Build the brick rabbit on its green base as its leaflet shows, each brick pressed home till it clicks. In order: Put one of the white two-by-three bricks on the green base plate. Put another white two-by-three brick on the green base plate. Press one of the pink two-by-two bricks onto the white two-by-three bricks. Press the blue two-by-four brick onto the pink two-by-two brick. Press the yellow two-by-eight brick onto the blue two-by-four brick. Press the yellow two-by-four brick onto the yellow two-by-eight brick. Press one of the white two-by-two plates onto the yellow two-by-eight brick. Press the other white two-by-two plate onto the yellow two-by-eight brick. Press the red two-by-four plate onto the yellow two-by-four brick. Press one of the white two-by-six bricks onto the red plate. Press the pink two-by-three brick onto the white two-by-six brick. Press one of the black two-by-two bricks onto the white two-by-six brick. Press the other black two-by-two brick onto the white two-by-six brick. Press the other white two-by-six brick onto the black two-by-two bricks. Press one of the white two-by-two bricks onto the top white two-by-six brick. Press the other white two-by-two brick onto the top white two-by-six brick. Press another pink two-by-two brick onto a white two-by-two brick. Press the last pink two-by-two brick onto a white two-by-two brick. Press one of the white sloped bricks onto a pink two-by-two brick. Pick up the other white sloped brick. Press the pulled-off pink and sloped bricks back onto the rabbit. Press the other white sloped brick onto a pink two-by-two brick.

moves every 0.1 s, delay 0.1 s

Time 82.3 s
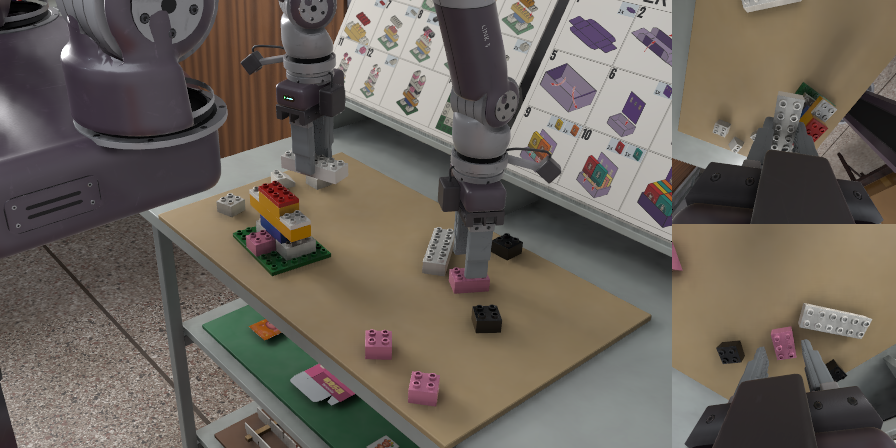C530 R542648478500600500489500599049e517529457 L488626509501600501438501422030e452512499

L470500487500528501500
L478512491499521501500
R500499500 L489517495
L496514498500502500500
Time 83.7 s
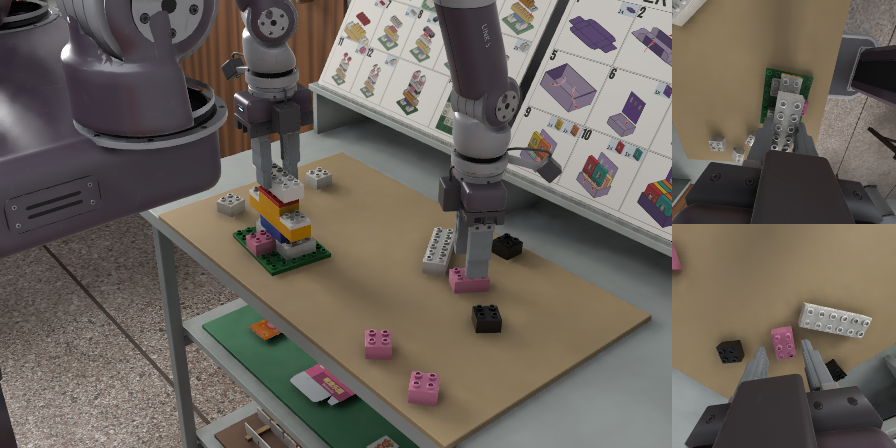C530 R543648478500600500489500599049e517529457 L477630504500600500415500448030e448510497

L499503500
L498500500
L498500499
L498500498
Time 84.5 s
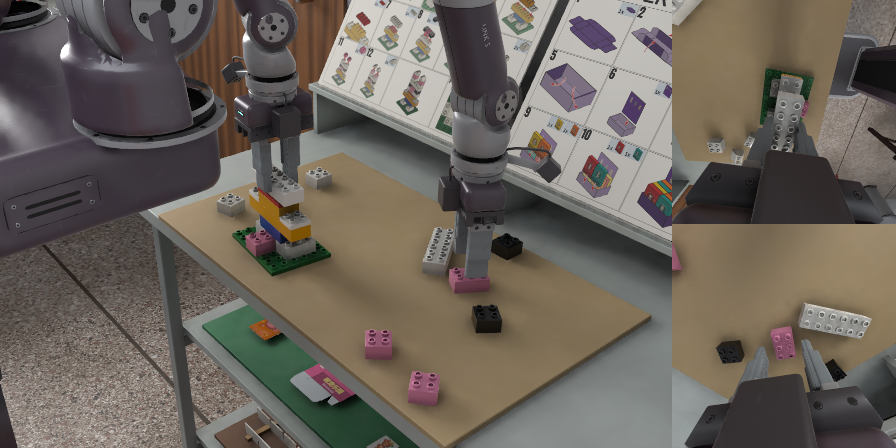C530 R542648478500600500489500599049e517529457 L477631504500600500415500448030e448511497

R500513500 L498511500
R501515500 L498511500
R500511500 L498506500
R500506501 L499502500
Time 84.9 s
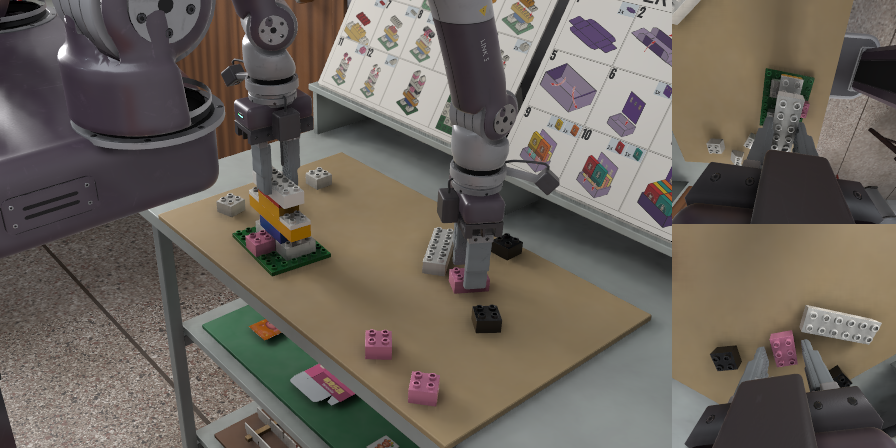C530 R542653478500600500489500599049e517534458 L477632504500600500415500448030e449512497

L499501500
R499499500
hold
hold
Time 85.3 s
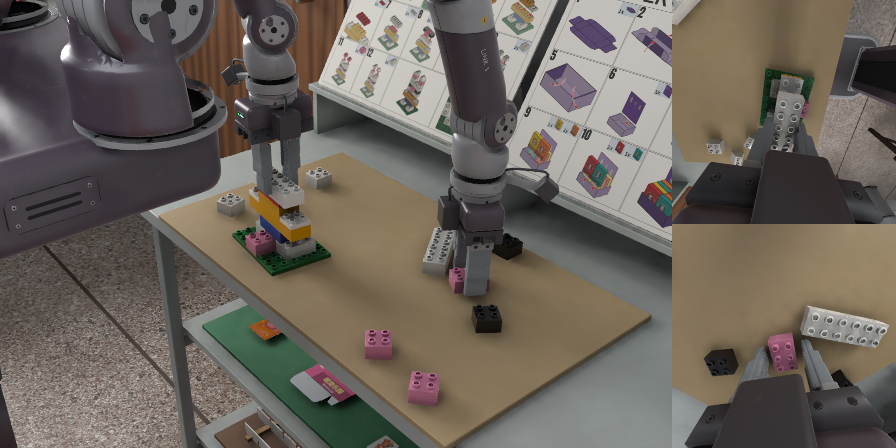C530 R543655478500600500489500599049e517535458 L477632504500600500415500448030e449512497

R500499500500500500460 L499501500500500500518
R500499500500500500460
R499499500500500500469
hold
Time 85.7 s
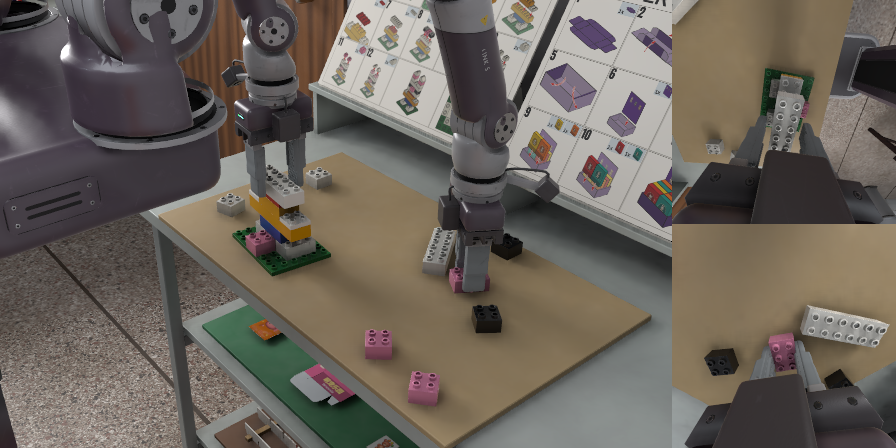C530 R543655478500600500489500599031e517535458 L477633504500600500415500448048e449512497

R499498499 L499498500
R498490500 L497491502
R497480501500498500500 L494484506500498500500
R492468503500496500500 L485482516500493500500
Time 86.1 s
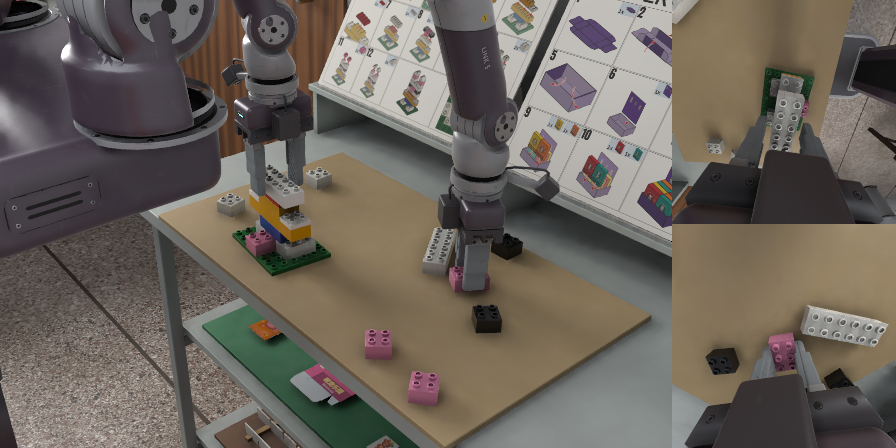C530 R543654478500600500489500599031e517534458 L477631505500600500415500448048e448511497

R484460505500494500500 L477484526500488500500
R473459511500492500500 L470491535500485500500
R463464516499491501500 L467497539500483500500
R455472519499491501500 L466501541501482500500
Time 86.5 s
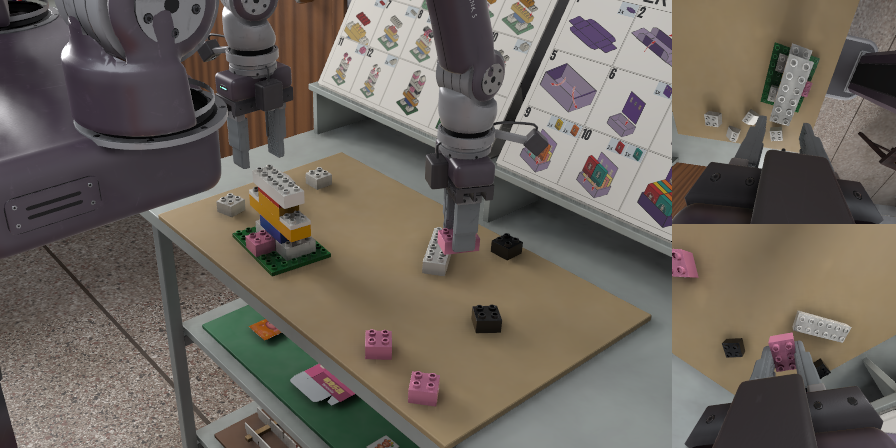C530 R537638481501600501480499598031e512519459 L468625514500600499424500435048e441505503

R451478521500491501500 L465503541501482501500
R449482522500491501500 L465503541501482501500
R449484522500491501500 L465503541501483501500e480505525
R449484521500491501500 L465503541501483501500e478506524
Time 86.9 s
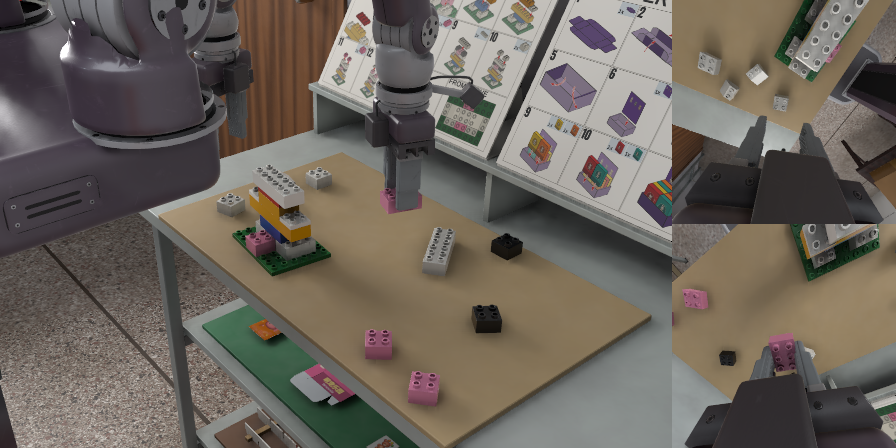C530 R517628489501600500468500595031e498508465 L454626532501600499443500418048e434504514

R449484521500492501500 L465503541501482501500
R449484522500492501500 L466502541501482501500
R450487521500491501500 L467503539501483501500
R455495519500492501500 L470502535501485501500
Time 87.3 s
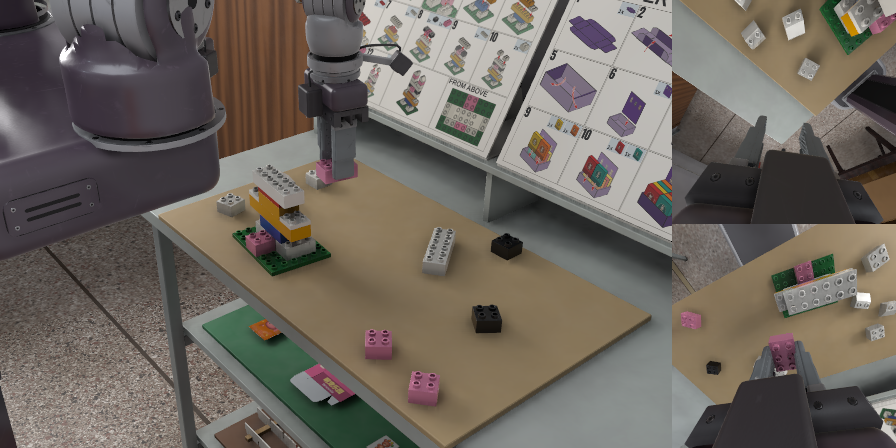C530 R495622499501600500457500590031e483502469 L439628549500600499466499406048e424507525

R462504516500493501500 L474502530501487501500
R475511511 L481501522501490501500
R487514505 L488500515501493501500
R496511501 L494500507
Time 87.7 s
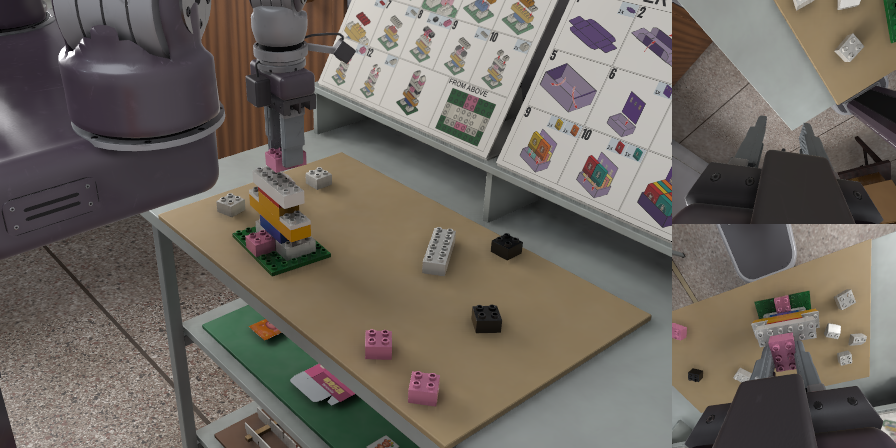C530 R479623506500600499448501585031e472503474 L428629562500600499484499401048e417509532

L498500501501499500500
L499499499
hold
R499499499500499500500
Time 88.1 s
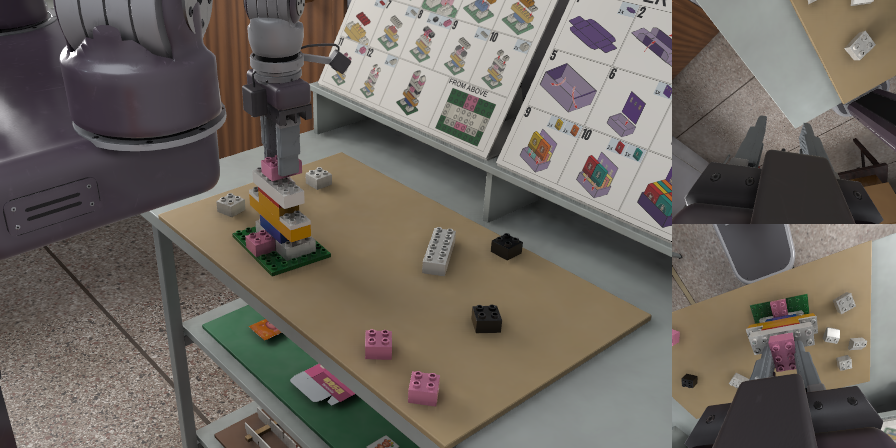C530 R479626506500600500448500586031e472505475 L427629564500600500487500401048e416510533

hold
hold
hold
hold
R500499498
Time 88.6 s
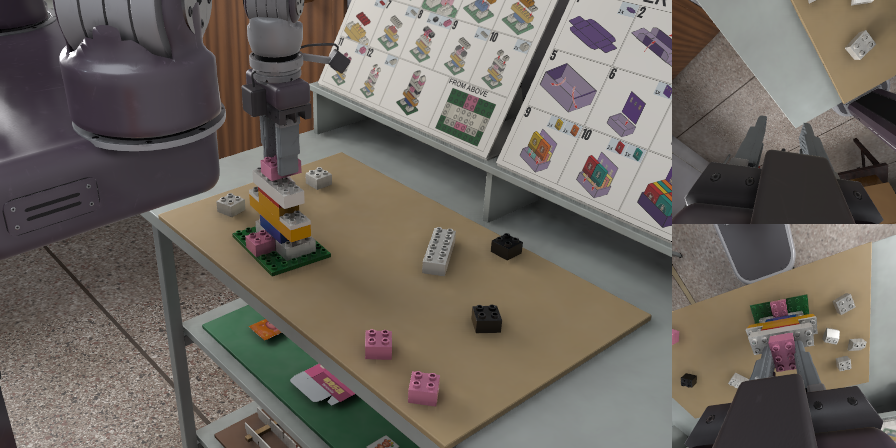C530 R478625506500600500447500585031e472505475 L427629564500600500487500401048e416510533

R501499497 L501499498
hold
hold
L500499498
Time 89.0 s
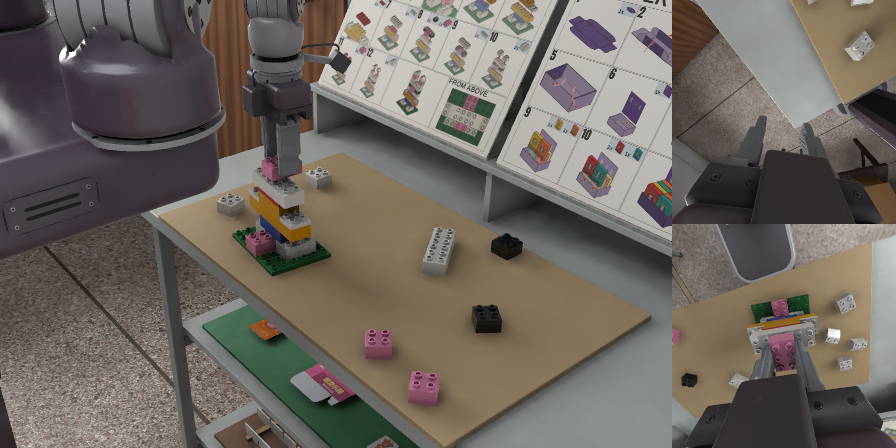C530 R479625506500600500447500585031e472505475 L427629563500600500487500401048e417510533

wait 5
R500502498
R500505498
R500504499
R500501501
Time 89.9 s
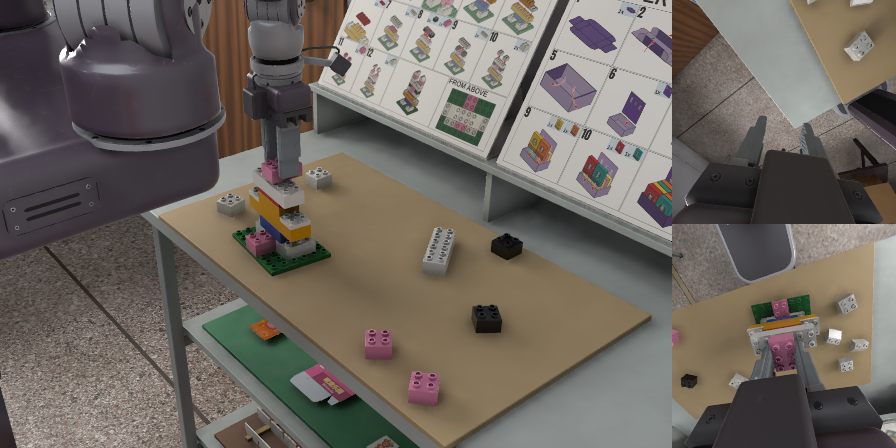C530 R479627505500600500447500585031e472506475 L427629563500600500487500401048e417510533

R499501500
R498500499
R499500498
R500500497
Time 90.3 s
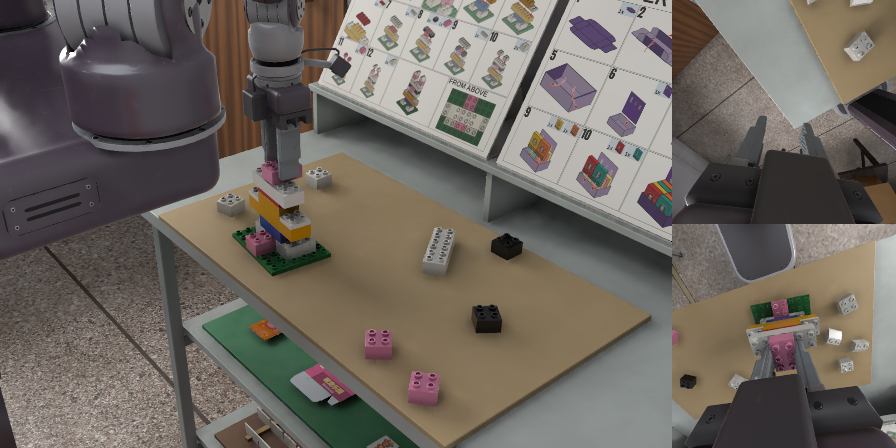C530 R479627506500600500447500585031e472507475 L427629563500600500487500401048e417510533

R500503497
R500507498
R500508498
R500506498
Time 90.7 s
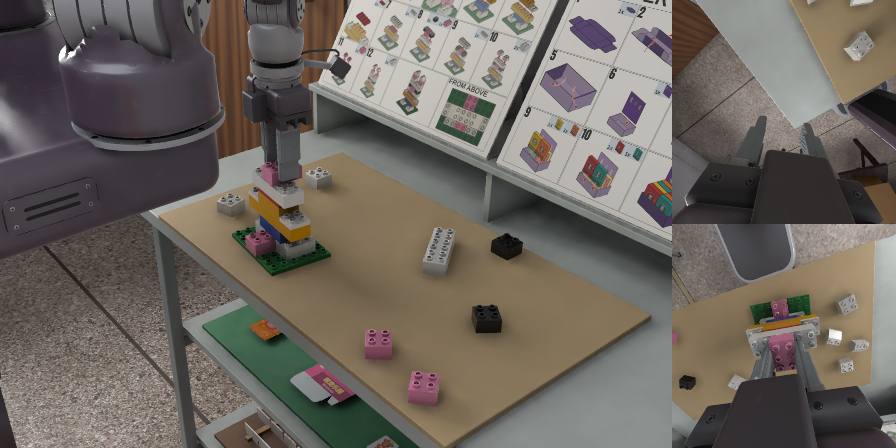C530 R479628506500600500447500585031e472507476 L427629563500600500487500401048e417510533

R500504498
R500502498
R500501498
hold
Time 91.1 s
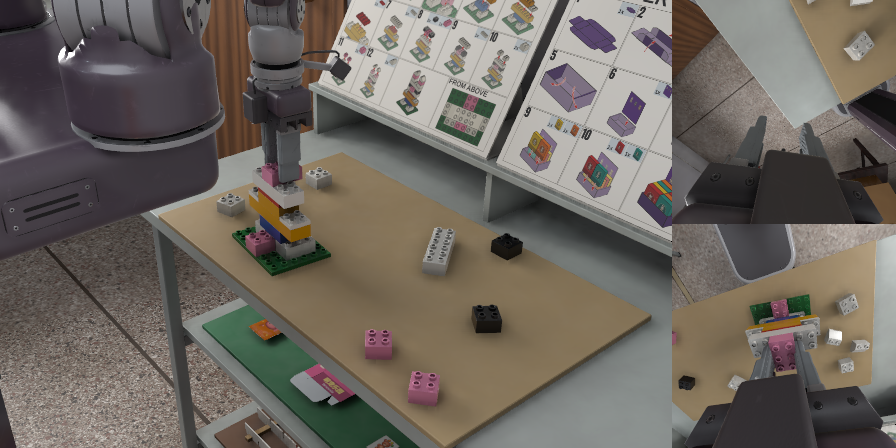C530 R479628506500600500447500585031e472507476 L427629563500600500487500401048e417510533

hold
R500501498500500500518
hold
hold
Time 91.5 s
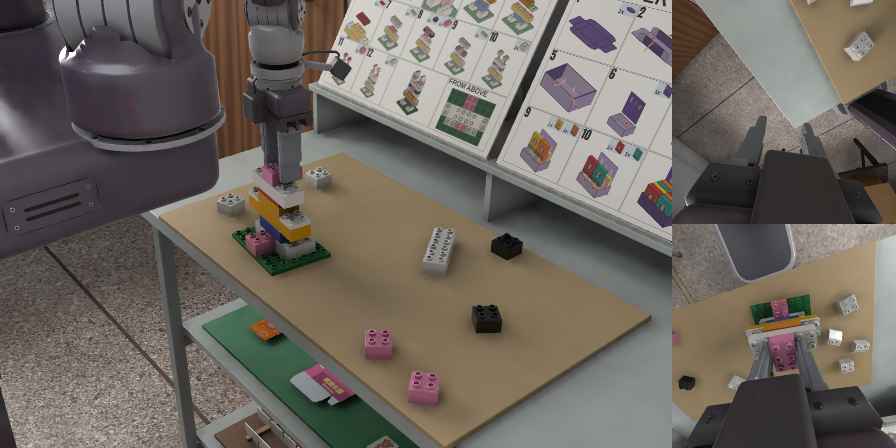C530 R479628506500600500447500585048e473507476 L427629563500600500487500401048e417510533

hold
R500497498
R500490498
R502480497500501500500
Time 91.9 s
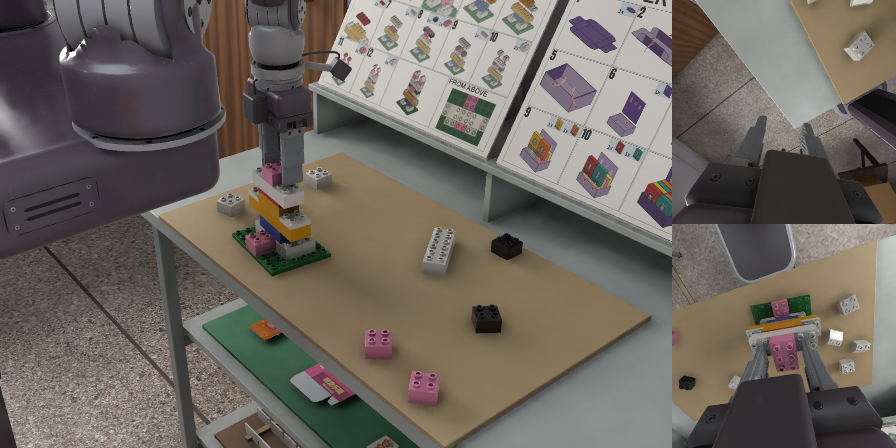C530 R479628505500600500447500585049e473507476 L427629563500600500487500401048e417510533

R508470493500504500500
R517467485500507500500
R529480476500508500500
R539498468500509500500
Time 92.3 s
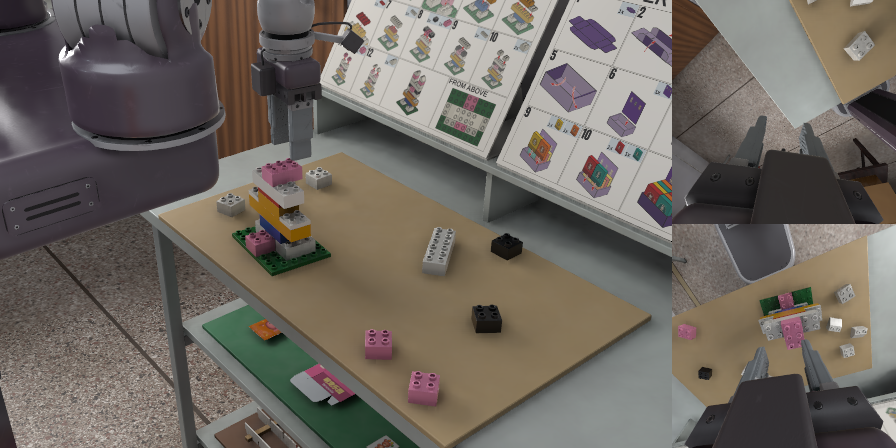C530 R484616502500600500453500588049e474498470 L427629563500600500487500401048e417510533

R543512466500509500500
R543518466499509500500
R543520466499509499500
R542521465500510499500
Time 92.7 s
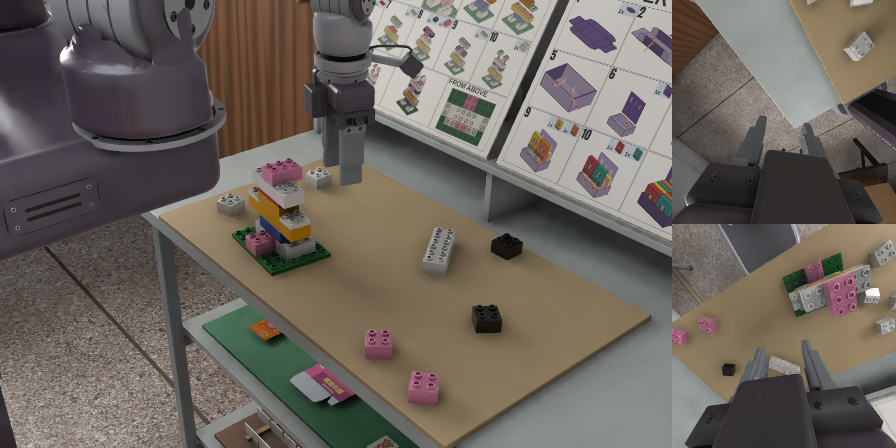C530 R502621488499600500465500594049e487499464 L427629563500600500487500401048e417510533

R542521465500510499500
R543521466500509499500
R543521466500509499500
R543521466500509499500
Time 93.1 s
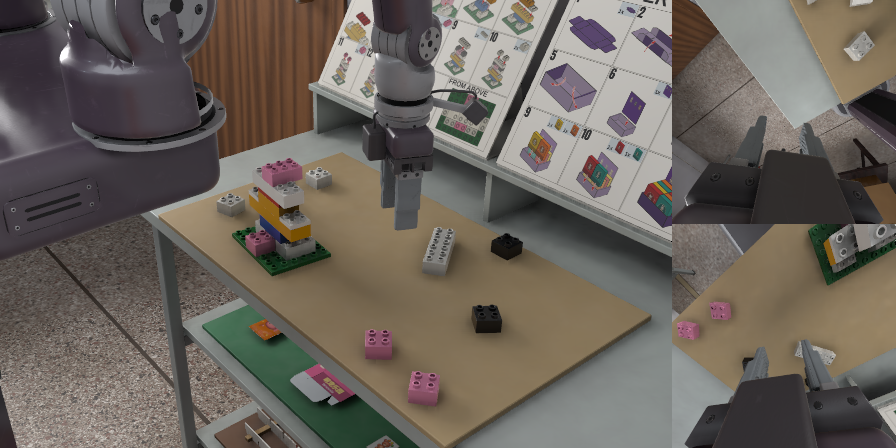C530 R520630475499600501478499598049e502506458 L427629563500600500487500401048e417510533

R543521466499509499500
R542522466499509499500
R537523470500508499500
R530523476500507499500
